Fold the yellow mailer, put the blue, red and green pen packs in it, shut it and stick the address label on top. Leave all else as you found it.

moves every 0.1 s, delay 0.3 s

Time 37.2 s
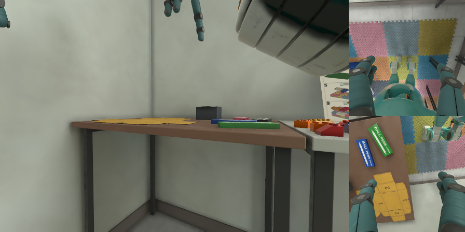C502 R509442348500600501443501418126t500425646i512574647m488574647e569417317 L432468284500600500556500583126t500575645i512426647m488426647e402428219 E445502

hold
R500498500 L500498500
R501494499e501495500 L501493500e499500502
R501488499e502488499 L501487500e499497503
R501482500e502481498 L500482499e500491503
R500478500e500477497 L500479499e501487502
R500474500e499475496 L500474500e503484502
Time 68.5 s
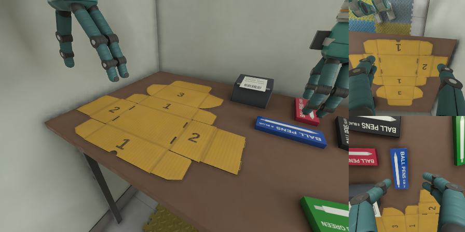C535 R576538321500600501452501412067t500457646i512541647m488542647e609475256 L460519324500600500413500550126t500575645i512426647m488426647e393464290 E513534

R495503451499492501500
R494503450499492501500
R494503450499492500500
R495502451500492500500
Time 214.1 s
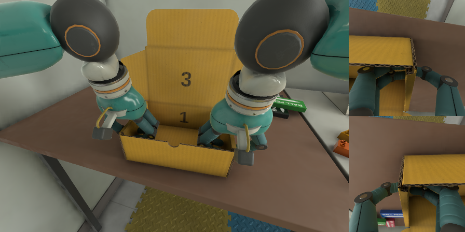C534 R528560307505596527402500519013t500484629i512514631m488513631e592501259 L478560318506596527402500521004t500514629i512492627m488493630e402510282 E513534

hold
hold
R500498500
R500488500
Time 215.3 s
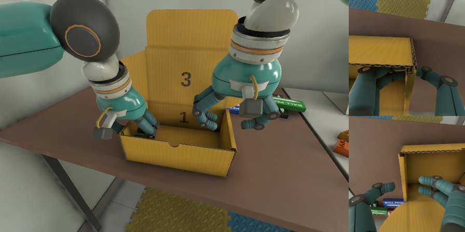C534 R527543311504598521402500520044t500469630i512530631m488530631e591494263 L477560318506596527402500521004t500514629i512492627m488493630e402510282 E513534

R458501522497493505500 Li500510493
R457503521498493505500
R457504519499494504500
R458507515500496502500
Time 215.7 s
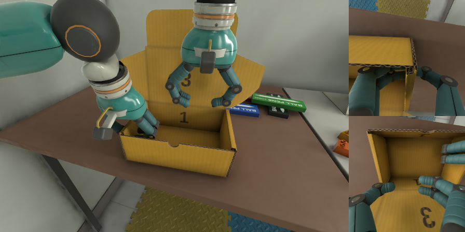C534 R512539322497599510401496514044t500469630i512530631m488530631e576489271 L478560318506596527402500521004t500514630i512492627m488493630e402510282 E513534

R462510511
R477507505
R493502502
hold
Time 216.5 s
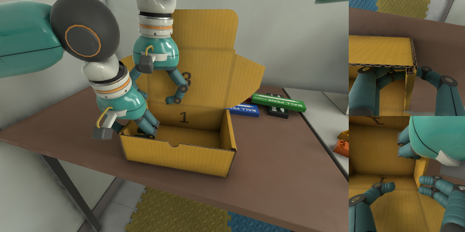C534 R490543330492599508401492507044t500469630i512530631m488530631e549486275 L478560318506596527402500521004t500514630i512492627m488493630e402510282 E513534

R499515500 Lt500494498i500506495m500506498
R499517500 Lt500496498i500504496m500504498
R500514500 Lt500496499i500502498m500503499
R501513500 Lt500497499i500501499m500502499
R502515500
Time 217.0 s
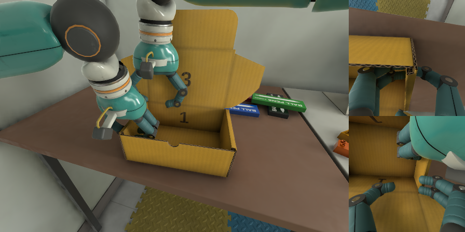C534 R490547330492599508401491507044t500469630i512530631m488530631e548488274 L478560318506596527402500521004t500514630i512492627m488493630e402510282 E513534

R502514499 Lt500497498i500501500
R502513499i500502503m500502503 Lt500498498i500500501
Ri500502504
Rm500503504
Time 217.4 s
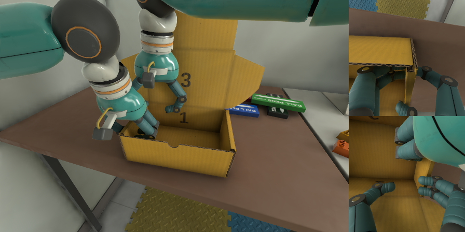C534 R489550331490599509401489506042t500469630i512529628m488528629e548490274 L477560318505596527402500521006t500515631i512491627m488492631e402510282 E513534

R502509500t500497501i500507507m500507506 Lt500498499m500502499
R502497500t500494507i500518518m500519518 Lt500499500m500501500
R505484499t500489514i500517519m500517519e503488504 Lt500501500i500499500m500499500
R519478495t500489513i500513515m500514515e522488504 Lt500502500i500497500m500497500
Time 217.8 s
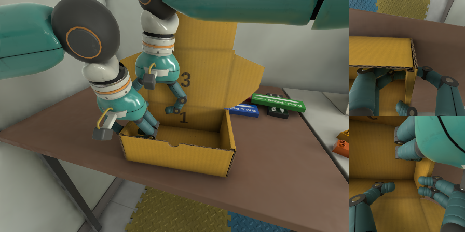C534 R489550331489599509401488506043t500469630i512529628m488529628e549490274 L477560318506596527402500521006t500515630i512491628m488492631e402510282 E513534

R536475492i500503504m500508506 Lt500503500i500497500m500495500
R547477490i500497499m500498500 Lt500504500i500496500m500495500
R548479488499501500500i500496497m500495497 L500497500t500502499i500495501m500493500
R546486483498502499500 L500484500t500509499i500487502m500486500
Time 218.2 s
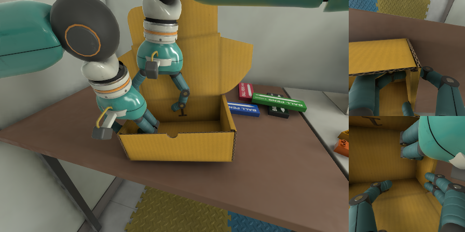C535 R493544329491599508401491506071t500459642i512547647m488547647e554487275 L478560318506596527402500521009t500517630i512490628m488491631e403509282 E513534

R545492478497503498500 L500469500t500515502i500480505m500480501
R545495475497503498500m500499499 L499463500t500518508i500474516m500475512
R545496475497504498500 L496463501499500500500t500517513i500483513m500484512
R545496475497504498500 L479470504494500501500t500511511
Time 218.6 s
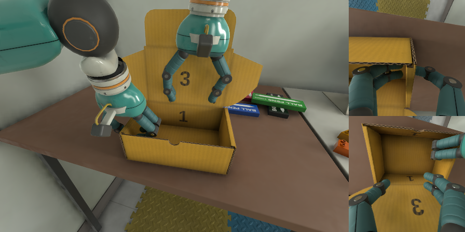C534 R513535324492599508401492508071t500456645i512543646m488544646e575486272 L478557318506596527402500521020t500521630i512484629m488483631e403508283 E513534

R545495475497504498500 L460477507490500502500i500496504m500495505
R544495475497504498500 L450481509488500503500i500497502
R544495475497503497500e535492475 L449481509488500503500
R545496475497503498500 L449481509487500503500e474470491
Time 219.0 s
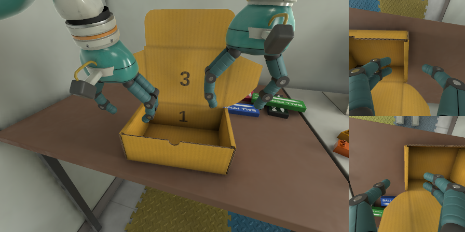C534 R533533313495600505401495514070t500456645i512543646m488543645e593487264 L474541319505597524402500521064t500542641i512460643m488460643e400501286 E513534

R542496477497504498500 L453482508488500503500t500501500e477467493
R526498486 L471489505493500502500e487479496
R509499496
hold
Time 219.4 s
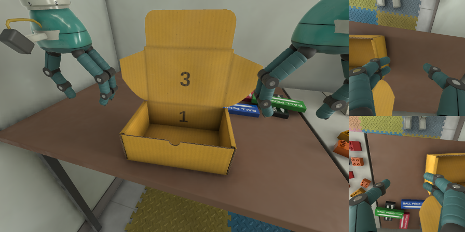C534 R553530302499600502402498519070t500456645i512543646m488543645e609485253 L452533322502600506402500521069t500543644i512457645m488457645e387489282 E513534

hold
hold
L500500500
Lt500501501i500498501m500499501
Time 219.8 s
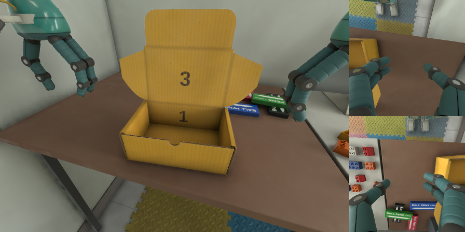C534 R560530298500600500402500521070t500456645i512543646m488543645e614484248 L444530323500600500402500521070t500544644i512457645m488457646e384484281 E513534

Lt500509503i500491503m500491502
Lt500518504i500481503m500484503
Lt500526501i500474501m500475501
Lt500522499i500482500m500477499
Lt500514497i500487498
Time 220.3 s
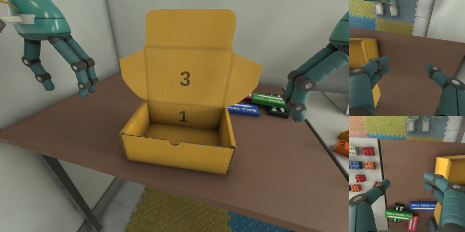C534 R560530298500600500402500521070t500456645i512543646m488543645e614484249 L444530323500600500402500521080t500549646i512452647m488452647e384484281 E513534

Lt500506498
Lt500502499
hold
Rt500499500i500501500m500502500
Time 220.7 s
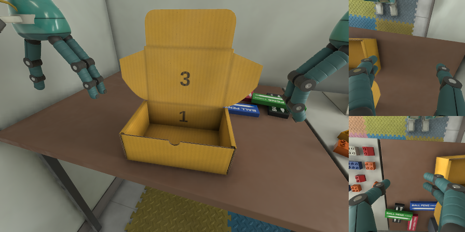C534 R560530298500600500402500521070t500456645i512543646m488543645e614484249 L444530323500600500402500521126t500574646i512429647m488427647e384484281 E513534

Rt500491502i500509502m500509502 Li500499500
Rt500482503i500517503m500520503
Rt500474501i500525501m500527501
Rt500478499i500523499m500519500
Rt500486498m500513498
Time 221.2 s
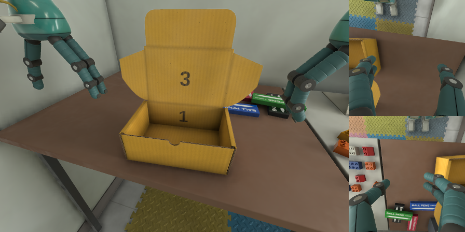C534 R560530298500600500402500521074t500454645i512545646m488545646e614484249 L444530323500600500402500521126t500576645i512426647m488426647e384484281 E513534

Rt500493499
Rt500498499
hold
R504501500500507500500t500509500i500491500m500492500
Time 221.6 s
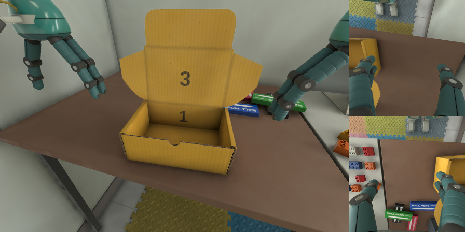C534 R560530298500600500402500521126t500427646i512572647m488571647e614484249 L444530323500600500402500521126t500576645i512426647m488426647e384484281 E513534

R512502499500520500500t500513500i500488500m500488500
R518503499500530500500t500512500i500489500m500488500
R519504499500532500500t500509500i500490500m500489500
R519504499500532500500t500507500i500489500m500489500
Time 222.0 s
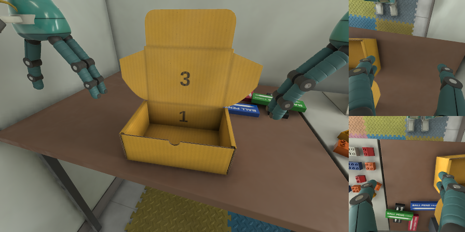C534 R560530298500600500403500525126t500427645i512572647m488572647e614484248 L444530323500600500402500521126t500576645i512426647m488426647e384484281 E513534

R519503499500532500500t500506500i500489500m500489500
R519503499500532500500t500505500i500490500m500489500
R519503500500532499500t500506500i500489500m500490500
R518504499500532499500t500507500i500496500m500496500
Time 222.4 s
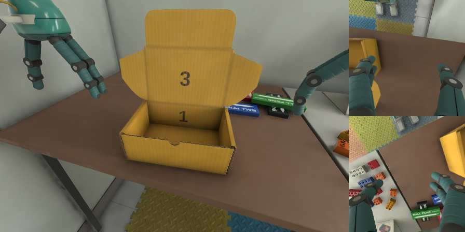C534 R568531298500600500425500566099t500441646i512557647m488556647e618485243 L444530323500600500402500521126t500576645i512426647m488426647e384484281 E513534

R519503499500532500500t500508500i500496500m500496500
R519504499500532500500i500501500m500500499
R519504500500532500500t500499500i500496500m500496500
R519503500500532500500t500500499i500497500m500499500
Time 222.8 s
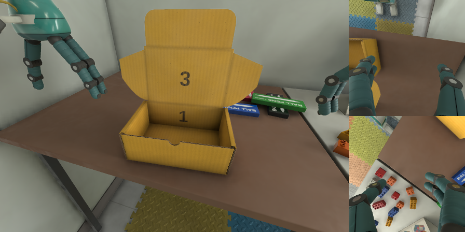C534 R576533297500600500464500593081t500448646i512546647m488545647e621486239 L444530323500600500402500521126t500576645i512426647m488426647e384484281 E513534

R519503500500532500500t500503499
R518504499500532499500t500502500m500499500
R518504499500532499500t500505500i500497499m500496500
R515502499500525500500t500502501i500499500m500499500
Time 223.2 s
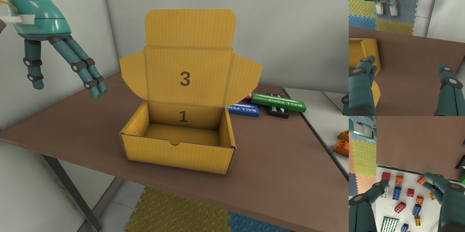C534 R585534297500600500512500599075t500451646i512544647m488543647e623486234 L444530323500600500402500521126t500576645i512426647m488426647e384484281 E513534

R507501500500512500500t500502500i500501500m500501500
hold
Ri500501500
hold
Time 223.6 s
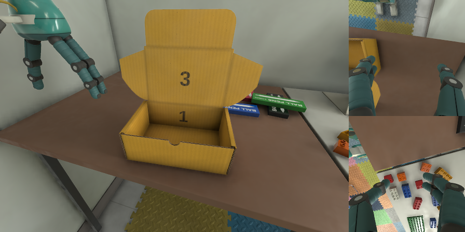C534 R592536297500600500553500585069t500455645i512541647m488541647e625487231 L444530323500600500402500521126t500576645i512426647m488426647e384484281 E513534

B504500502
B516500510
B532501519
B546501527
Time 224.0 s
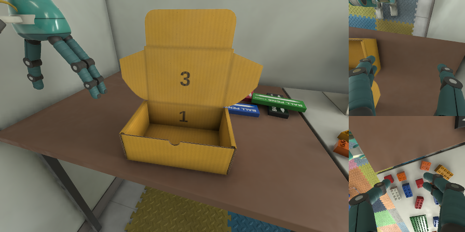C534 R593536297500600500556500583070t500456645i512543647m488543647e625487231 L444530323500600500402500521126t500576645i512426647m488426647e384484281 E513534

B552501530
B550501529
B540501524
B525501515
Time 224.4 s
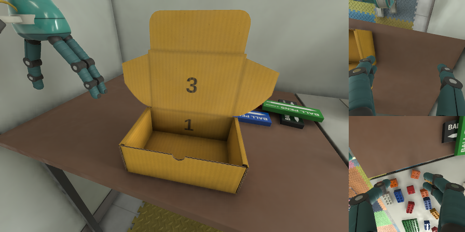C534 R593536297500600500555500583070t500456645i512543647m488543647e625487231 L444530323500600500402500521126t500576645i512426647m488426647e384484281 E513534

hold
hold
hold
hold
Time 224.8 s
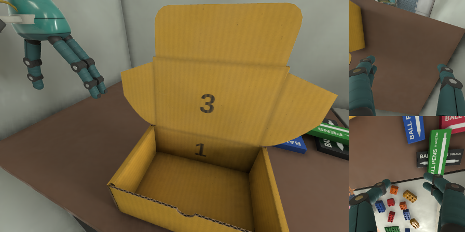C535 R593536297500600499555501583070t500456645i512543647m488543647e625487230 L444530323500600499402500521126t500576645i512426647m488426647e384483280 E513534

hold
hold
hold
hold
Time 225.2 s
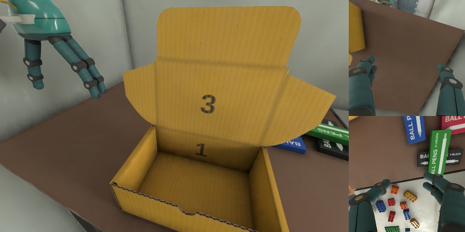C534 R593536297500600500555500583070t500456645i512543647m488543647e625487231 L444530323500600500402500521126t500576645i512426647m488426647e384484281 E513534

hold
hold
E496500
E476500
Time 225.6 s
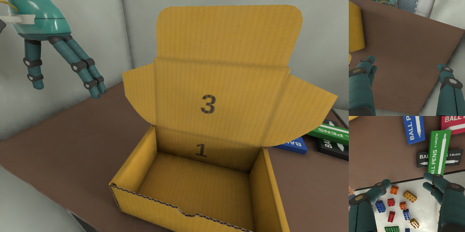C534 R593536297500600500555500583070t500456645i512543647m488543647e625487231 L444530323500600500402500521126t500576645i512426647m488426647e384484281 E513534

E445500
E413500
E394500
E394500
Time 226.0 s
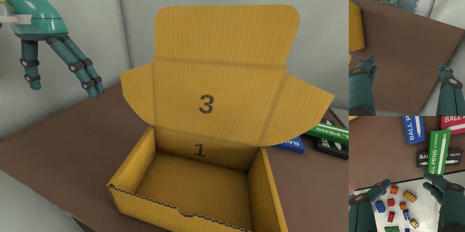C534 R591536299500600500553500585070t500456645i512543647m488543647e625487234 L442530322500600500402500519126t500576645i512426647m488426647e383484278 E512534

E415500
hold
hold
hold
